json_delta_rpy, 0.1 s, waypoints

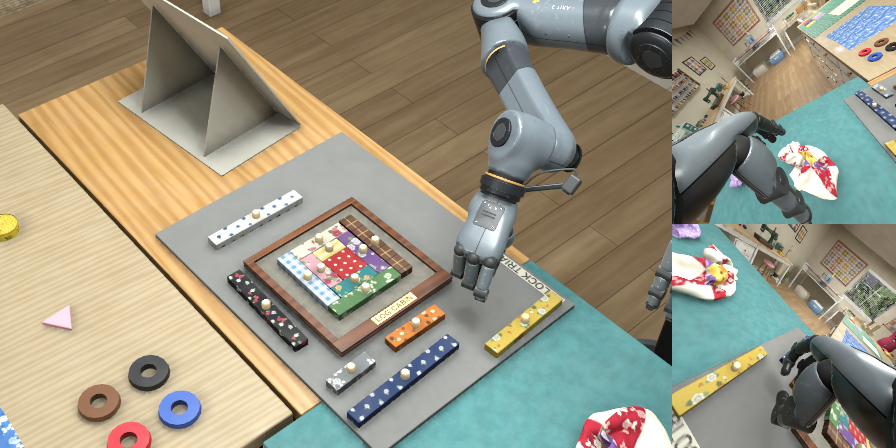R 466 -290 59, 7 0 -100, 99 10 7, 11, tips 17 27 108, 26 66 109, 6 44 75, -13 40 66. L 505 -29 287, 0 0 -100, -100 0 0, 96, tips 17 13 122, 29 -106 123, 6 -107 125, -18 -107 121. Camera 1352 80 1114, -58 -41 -70, -58 81 0

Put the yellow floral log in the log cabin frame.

{"right": {"position": {"x": -0.2, "y": 25.3, "z": -5.4}, "rotation": {"roll": 0.2, "pitch": 0.1, "yaw": -8.3}, "thumb": {"thumb_x": 0.3, "thumb_y": -0.6, "thumb_z": 0.0}, "index": {"index_x": -0.3, "index_y": -0.9, "index_z": -0.1}, "middle": {"middle_x": 0.0, "middle_y": 0.0, "middle_z": -0.5}, "ring": {"ring_x": -0.2, "ring_y": 0.0, "ring_z": -1.1}}, "left": {"position": {"x": -0.3, "y": -0.4, "z": 0.3}}}
